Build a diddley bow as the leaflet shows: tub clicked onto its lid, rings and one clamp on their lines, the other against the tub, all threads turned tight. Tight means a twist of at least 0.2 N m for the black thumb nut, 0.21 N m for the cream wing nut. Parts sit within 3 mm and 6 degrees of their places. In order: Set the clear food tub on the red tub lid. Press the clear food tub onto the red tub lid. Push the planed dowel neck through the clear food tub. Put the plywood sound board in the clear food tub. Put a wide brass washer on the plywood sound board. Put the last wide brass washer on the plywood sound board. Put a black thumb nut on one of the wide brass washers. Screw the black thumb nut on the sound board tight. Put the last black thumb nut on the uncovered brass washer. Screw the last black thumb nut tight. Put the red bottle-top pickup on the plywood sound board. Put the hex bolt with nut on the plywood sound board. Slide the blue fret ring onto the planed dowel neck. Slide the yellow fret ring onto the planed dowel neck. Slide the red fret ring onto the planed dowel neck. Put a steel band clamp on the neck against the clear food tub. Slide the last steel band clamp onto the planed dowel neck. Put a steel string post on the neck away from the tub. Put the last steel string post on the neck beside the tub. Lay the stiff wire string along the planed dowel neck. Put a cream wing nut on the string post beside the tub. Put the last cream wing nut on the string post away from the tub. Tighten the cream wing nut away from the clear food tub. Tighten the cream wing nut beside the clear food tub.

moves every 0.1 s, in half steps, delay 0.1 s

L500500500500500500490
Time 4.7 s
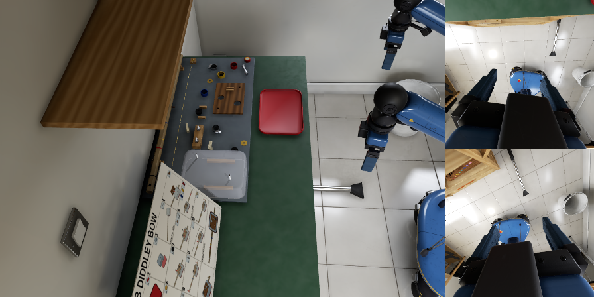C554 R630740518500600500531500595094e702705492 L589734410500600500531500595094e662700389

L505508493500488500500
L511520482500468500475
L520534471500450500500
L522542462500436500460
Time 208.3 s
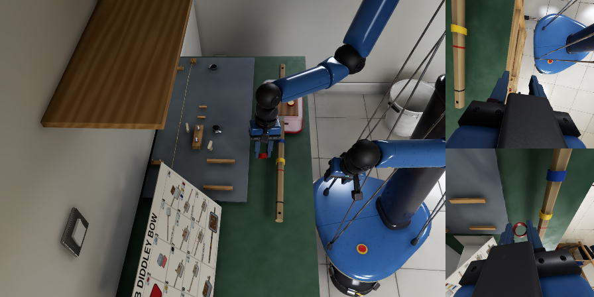C554 R515763428492596473600509503029e586712486 L570767411486595528598517490044e658714401

R520498367469510495500
R520498367469510495500
R520496367467508495500
R520496369467508495500
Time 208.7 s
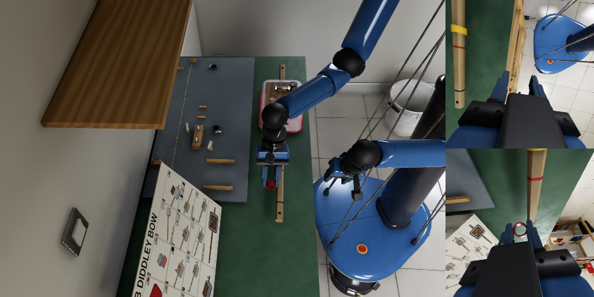C554 R519763402494589455600505496029e584710480 L570767411486595528598517490044e658714401

R516506386473508494500
R511524415479506495500
R506528450488504498500
R503516481
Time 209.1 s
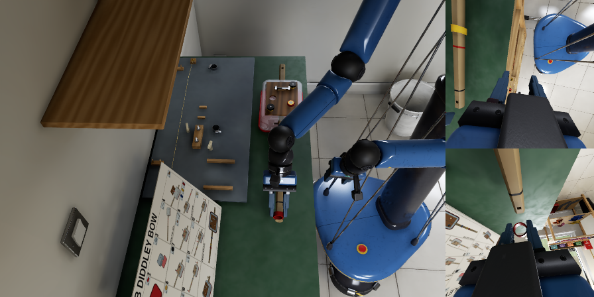C554 R523766377495578438600500491029e580704470 L570767411486595528598517491044e658714401

R499504496498502500500
hold
hold
R500516502
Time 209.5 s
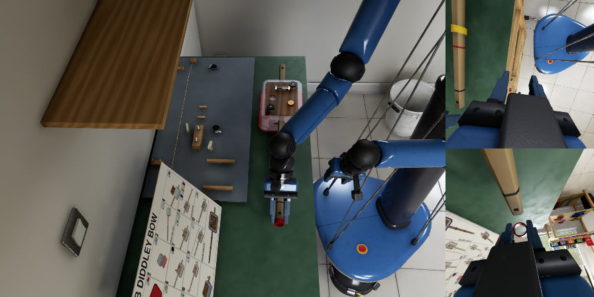C554 R523767375494577437599500490029e580704470 L570767411486595528598517490044e658714401

R500534502
R501538504
R501534508500502502500
R502520514
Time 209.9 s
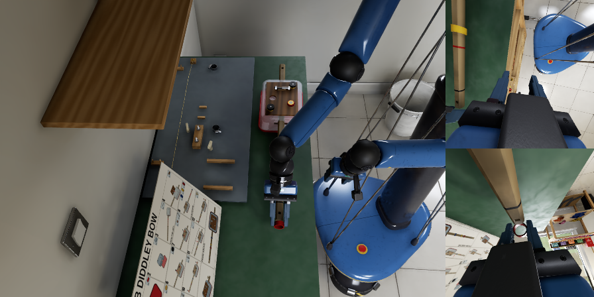C554 R523774376494577437599500490029e579703469 L570767411486595528598517491044e658714401

R505506519
R503500520
R501500516
R502500510
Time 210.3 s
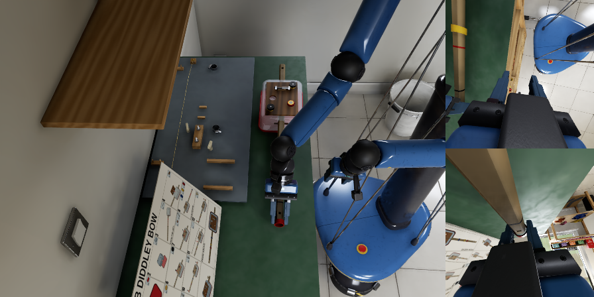C554 R524775379493577437599501489029e581705471 L570767411486595528598517490044e658714401

hold
hold
R502500528
R505500558
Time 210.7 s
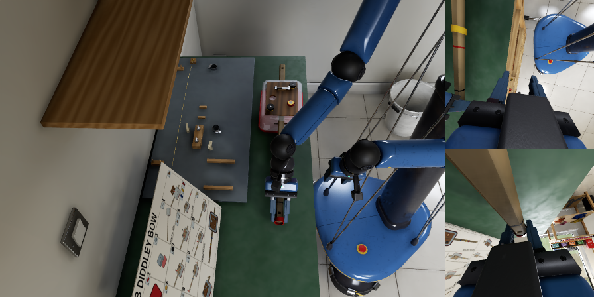C554 R524775381493577437599501489029e583707474 L570767411486595528598517491044e658714401

R510500573500500498500
R508498578
R508500578
R508500578
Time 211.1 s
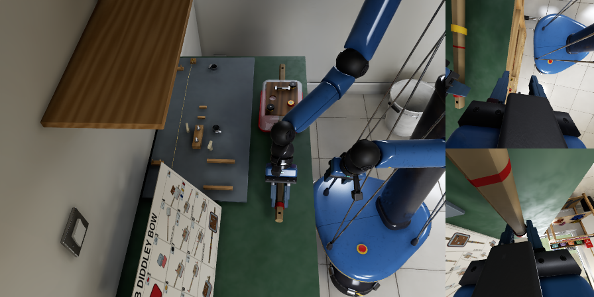C554 R525775395493577437599500489029e588712483 L570767411486595528598517490044e658714401

R508500576
R510500575
R509500571
R508502564
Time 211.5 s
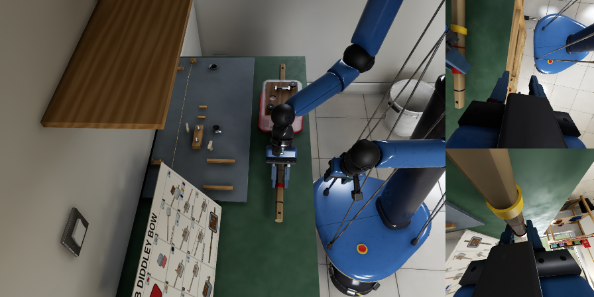C554 R527775413493577437599500489029e597716494 L570767411486595528598517491044e658714401

R504502536
R500500510
hold
hold
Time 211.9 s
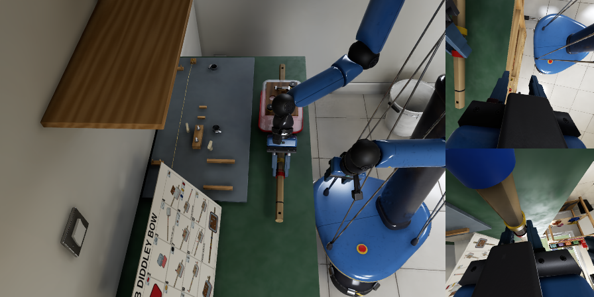C554 R528775422493577437599500489029e601717498 L570767411486595528598517490044e658714401

hold
hold
R504500510
R503500518
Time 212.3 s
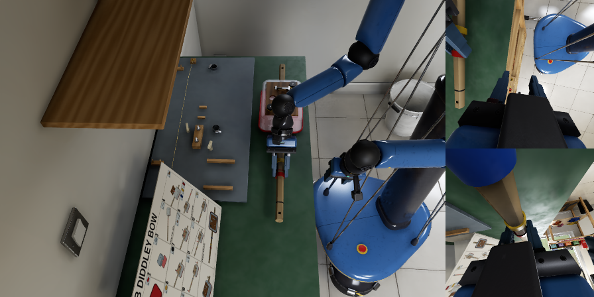C554 R528775421493577437599500489029e601717498 L570767411486595528598517490044e658714401

R503500520
R502498516500500500510
R502500510500500500509
hold
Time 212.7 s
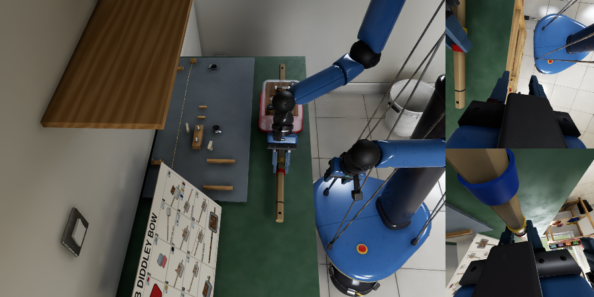C554 R529775425493577437599500489029e603717499 L570767411486595528598517490044e658714401

R500500500
hold
hold
R500494500
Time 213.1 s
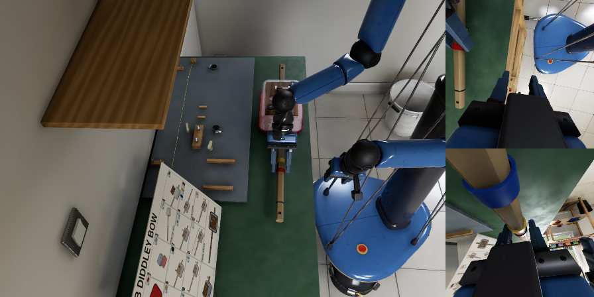C554 R529775425493577437599500489038e603717499 L570767411486595528598517490044e658714401

R500472500
R501448504502500502500
R493434519507496503500
R482436541513492504500
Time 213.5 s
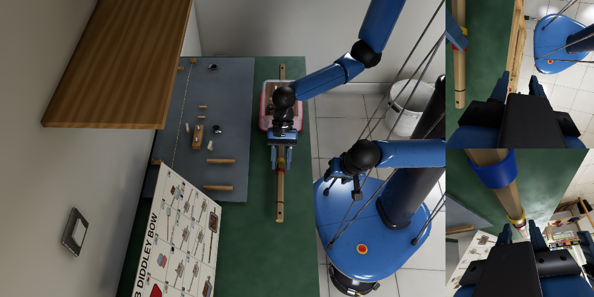C554 R529768426493578438599501489038e604717500 L570767411486595528598517490044e658714401

R468460578522486511500
R455488610531482515500
R451502623537480514500
R449504625537478514503
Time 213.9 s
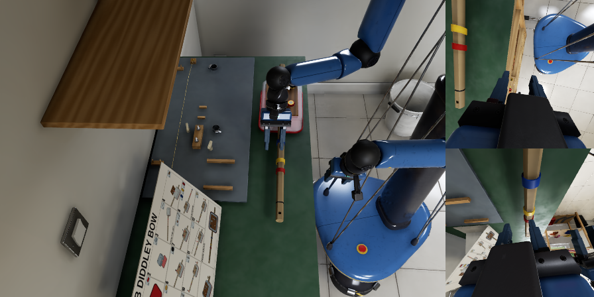C554 R523761442492586450600509499038e601717500 L570767411486595528598517491044e658714401

R449504627537478516500
R449504627539480516500
R447502626539480516500
R447502626537478516500
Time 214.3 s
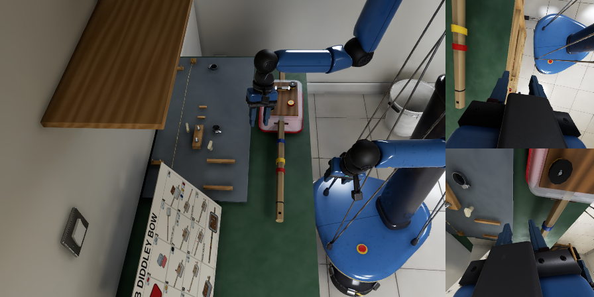C554 R510761473486596477596519521041e595716502 L570767411486595528598517491044e658714401

R447502628537478516500
R447500628539480516500
R447500628539480516500
R445498626539478516500
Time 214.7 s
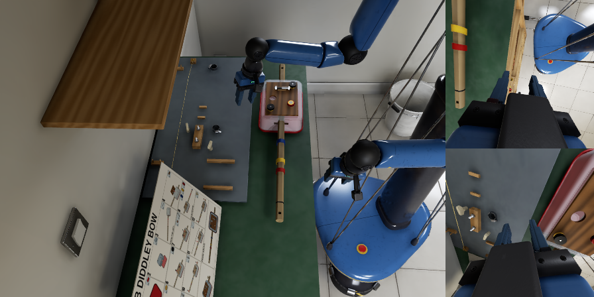C554 R500761498478598498590521539041e592715504 L570767411486595528598517491044e658714401

R445498626537478516500
R445498626537478518500
R445496626539478518500
R445496626539478516503
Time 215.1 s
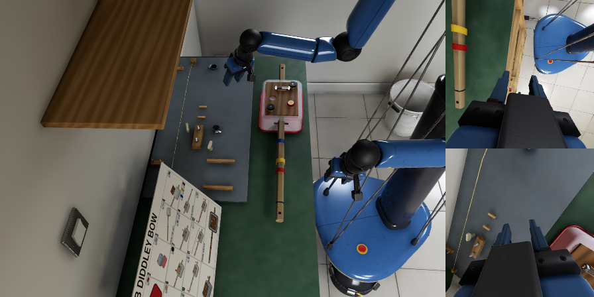C554 R487761529463590522578517561041e587714508 L570767411486595528598517491044e658714401

R447496624537480516500
R446498622537480518500
R449512615535480517500
R453530603533482515500
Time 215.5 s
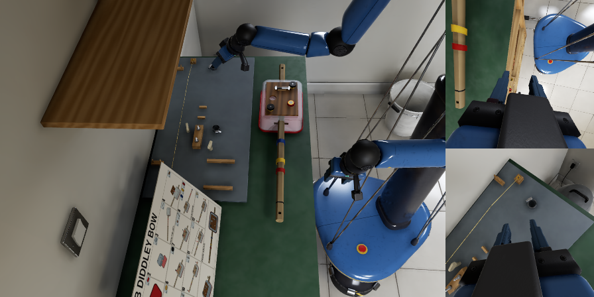C554 R475761556448576538566507575044e582712514 L570767411486595528598517491044e658714401

R468550570524486510500
R484558537513492506500
R494538515
R498514502
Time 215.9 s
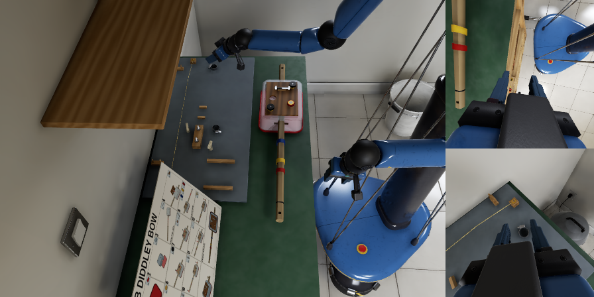C554 R469771569440567544559500581044e577709518 L570767411486595528598517490044e658714401

hold
hold
R498520502500490500497
R497538505500482500496
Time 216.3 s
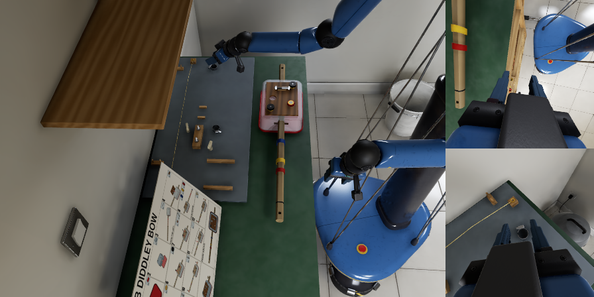C554 R469772569440567544559500581044e576709518 L570767411486595528598517490044e658714401

R499538504500486500500
R498528502500492500500
R500522498
R502518498500498500500
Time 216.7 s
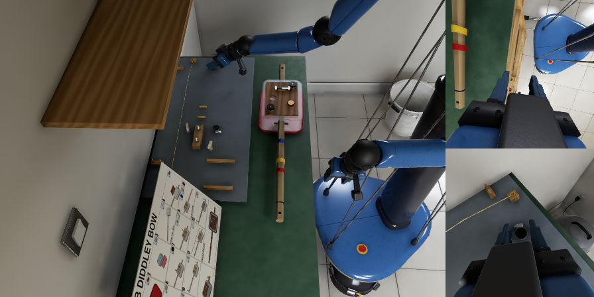C554 R468780570436567538550500586040e573707521 L570767411486595528598517490044e658714401

hold
R500502500
R500500500
R500500500500500500485
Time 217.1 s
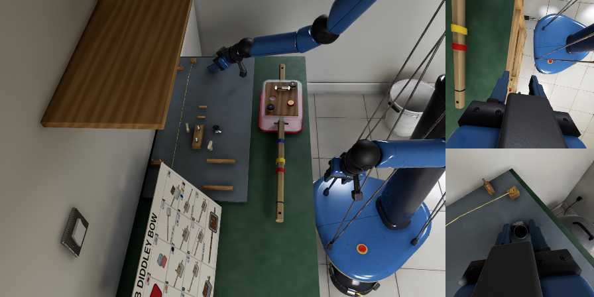C554 R468782570435567537550500587040e573707521 L570767411486595528598517490044e658714401

hold
hold
hold
hold
hold
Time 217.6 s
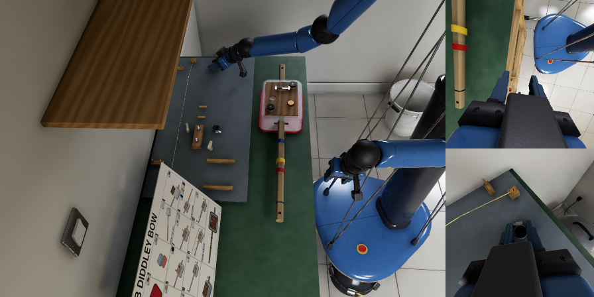C554 R468782570435567537550500587029e573707521 L570767411486595528598517490044e658714401

R500492500
R500478500500500500496
R500468500
R500464500
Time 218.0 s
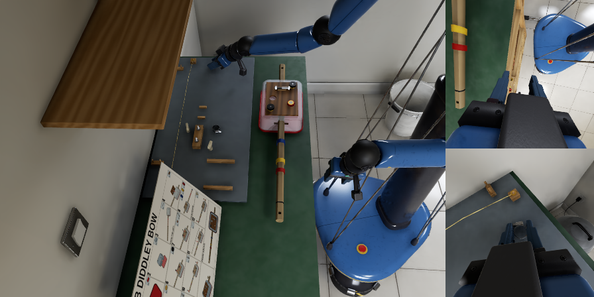C554 R468778570435567537550500587029e575708520 L570767411486595528598517490044e658714401

R500472500
hold
hold
hold
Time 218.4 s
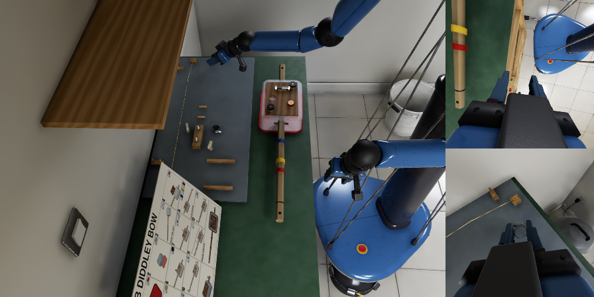C554 R468774570435567537550500587029e576709520 L570767411486595528598517490044e658714401

hold
R524496500482510491500 L481498511
R550494498465522483500 L461496524
R570492495454530477500 L441494536
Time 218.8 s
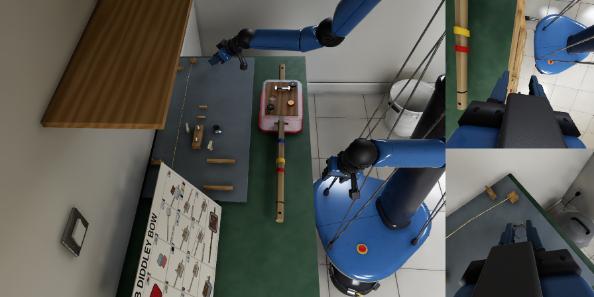C554 R472774570440573534554505584029e577709520 L567767413486595528598517490044e656714400

R582492493445536470500 L428494544
R588490490438538469500 L418494547
R588488490438540469500 L417494550
R587486488438540467500 L417492552
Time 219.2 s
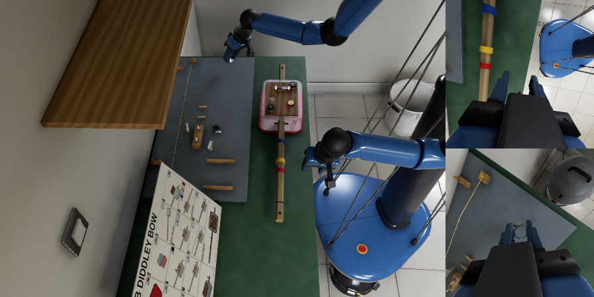C554 R492771567467594508580523555029e581710523 L548765424486595527598517490044e635718398

R587484488436538468500 L417492552
R585480489438538469500 L419492551
R585478487438540469500 L419492551
R583476487438540467500 L421492549
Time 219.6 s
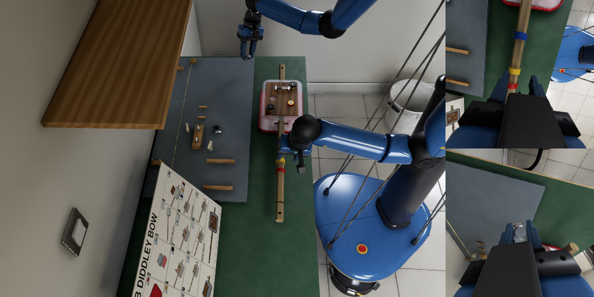C554 R508768565485596475595521523029e580708529 L532764434486595528598517490044e620717401

R581476487438538469500 L424494546
R569478491447532474500 L437494538
R554482494458524480500 L454494528
R530488495476514488500 L476496514
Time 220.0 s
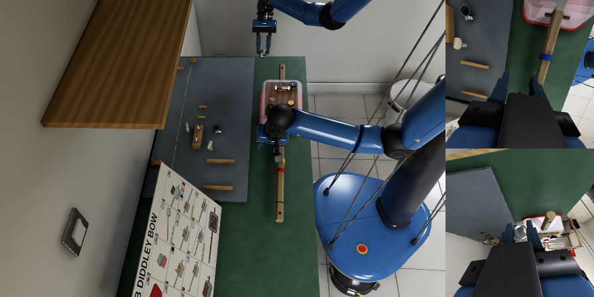C554 R525763562492578438599502489029e583705539 L516763444486595528598517490044e601713407

hold
R502498498
hold
R502500500
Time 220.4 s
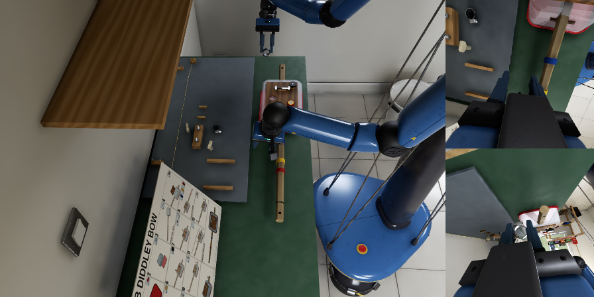C554 R527762562492576435599499487029e583705540 L515763444486595528598517491044e600712407

hold
hold
R502500502
hold
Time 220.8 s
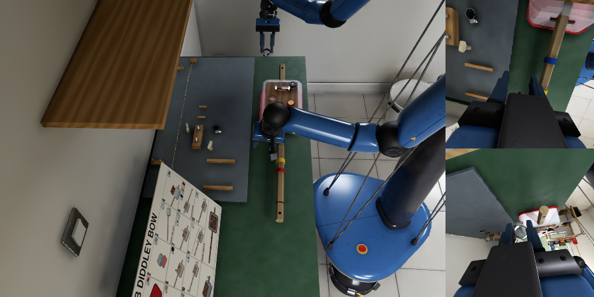C554 R527763562492576435599499487029e583705540 L515763444486595528598517490044e600712407

hold
hold
R500500500 B496501500
L500500500 B484504500
B469507500
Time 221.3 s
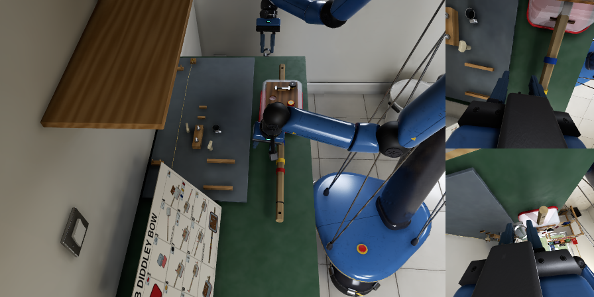C554 R528763562493576436599499487029e586705540 L516763444486595528598517490044e603712407

B461509500
B465509500
B477506500
hold
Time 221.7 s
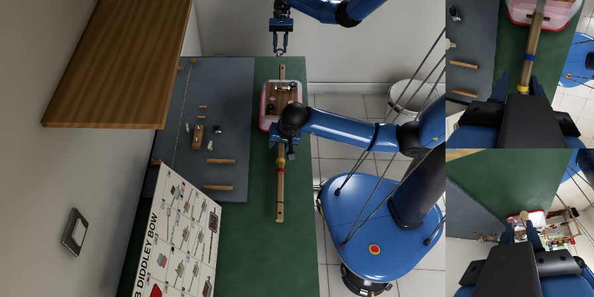C554 R545762561492576435599500487029e601705539 L533762443485595528598518490044e618712405

hold
hold
L488506502500502498500
hold
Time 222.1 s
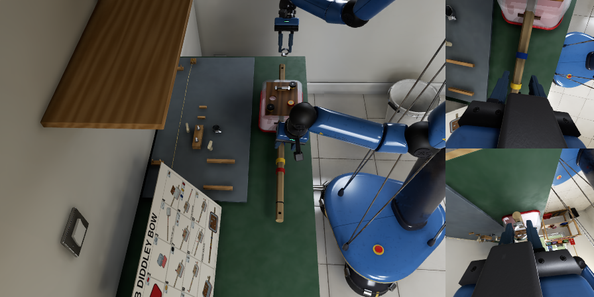C554 R544763561492576436599499487029e600705539 L532763443486595528598517491044e618712405

hold
hold
hold
hold
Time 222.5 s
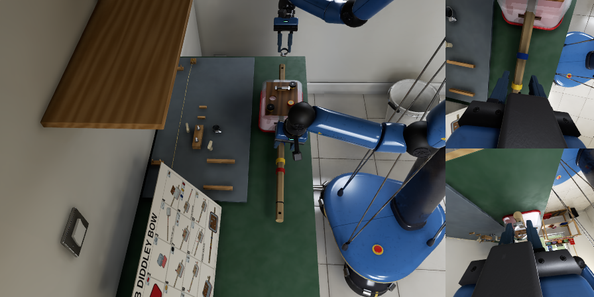C554 R546762561492576436599500487029e601705539 L534762443486595528598518490044e618712406

hold
R486524498497498496500 L490524500 B500500500
R485536496495496495500 L489538498
R493524497 L495526497
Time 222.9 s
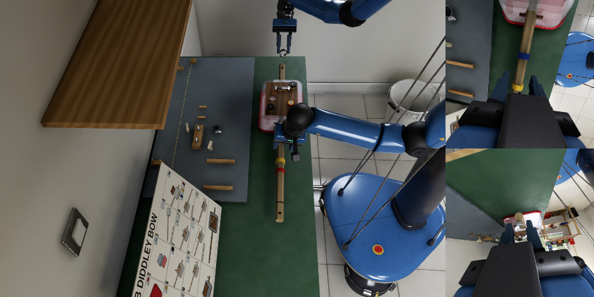C554 R543765561494576435599498488029e599704540 L531765443486595528598517490044e617712406

hold
R500500498
hold
R500500498500498500500
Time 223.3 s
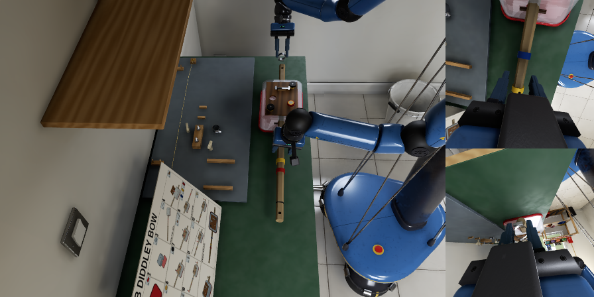C554 R542768560495575434599497489029e596702542 L531768443486595528598517490044e616712406

R500500500
R500498502500500500500 L498500500
hold
hold
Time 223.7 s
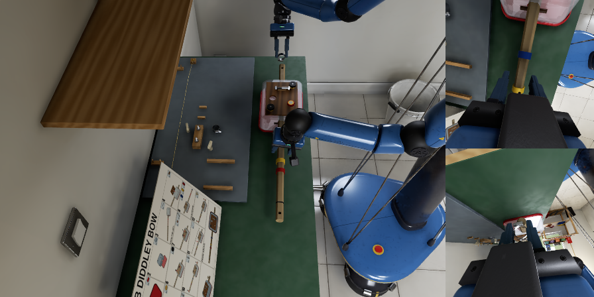C554 R542768560496575434599497490029e596702542 L530769443486595528598517490044e616712406

L500500500
hold
hold
L503514506
L504528510
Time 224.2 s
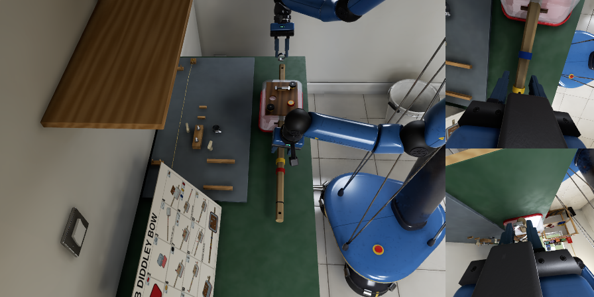C554 R542768560496575434599497490029e596702542 L530769443486595528598517490044e616712406

L502526510
L499520506
L499518504
L499516504
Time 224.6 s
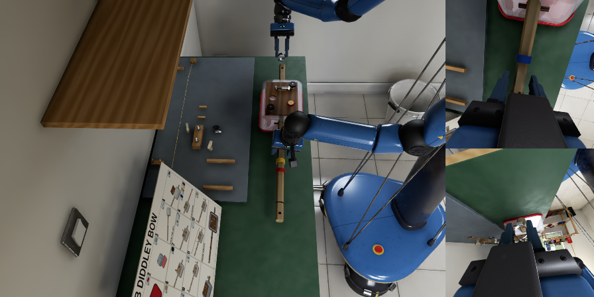C554 R542768560496575434599497490029e596702542 L530775445486595528598517490044e615711407

hold
hold
L502500500500500500468
hold
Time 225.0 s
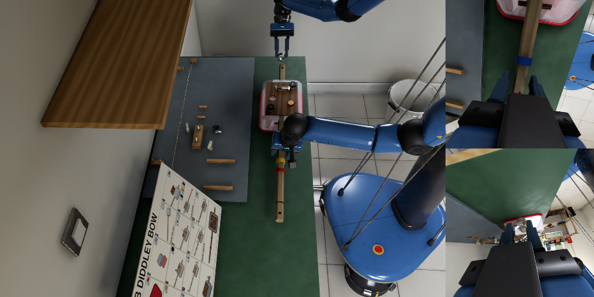C554 R542768560496575434599497490029e596702542 L530776445486595528598517490044e615711407

hold
hold
hold
hold
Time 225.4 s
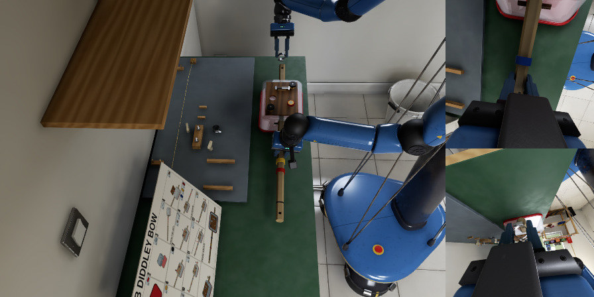C554 R542768560496575434599497490029e596702542 L530776445486595528598517490023e615711407

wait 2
R502516498
R503530495
R505534493
R503528491
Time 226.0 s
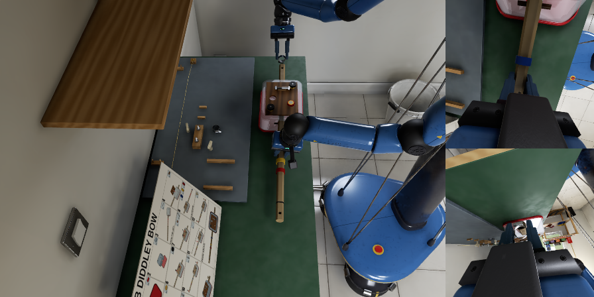C554 R542772560496575434599497490029e596701543 L530776445486595528598517490023e615711407

R500516486
R499504482
R499500482
R499500484
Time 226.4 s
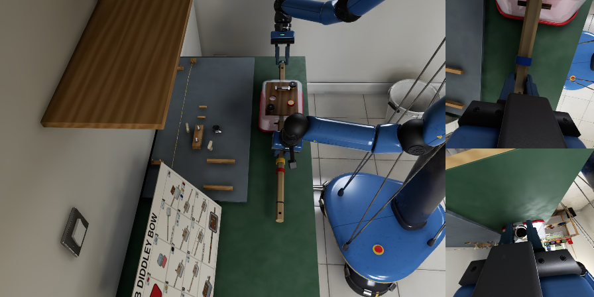C554 R543776556496575434599497490029e596703540 L530776445486595528598517490023e615711407

hold
hold
hold
hold
hold
